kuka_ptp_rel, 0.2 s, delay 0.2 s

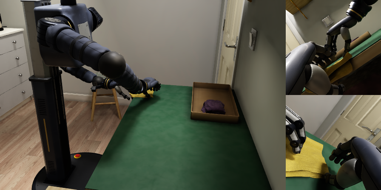R joints 77 29 -123 107 117 20 -45, 430 78 827, 18 53 -83, 26 78 56, 30, tips 15 25 125, 21 69 125, 4 69 125, -13 70 121, -27 72 109. L joints -49 4 -14 120 -4 20 -5, 321 102 800, 79 -18 -58, -57 14 -81, 58, tips 14 -10 124, 22 -83 126, 4 -83 125, -13 -84 122, -28 -86 110. Torso joints 677. Base. Camera 605 -1211 1360, -15 91 -39, 99 17 1

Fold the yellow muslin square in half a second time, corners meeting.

R: PTP_REL {A1 0.02, A2 0.02, A3 -0.03, A4 0.05, A5 0.03, A6 0.04, A7 -0.05}
R: GRIP(35.7)
L: PTP_REL {A1 0.88, A2 0.23, A3 0.19, A4 -0.62, A5 0.21, A6 0.55, A7 0.34}
L: GRIP(58.5)
L: SET_index({index_x -0.5, index_y 1.1, index_z 0.0})
L: SET_middle({middle_x 0.0, middle_y 1.6, middle_z 0.0})
L: SET_ring({ring_x 0.6, ring_y 1.6, ring_z 0.0})
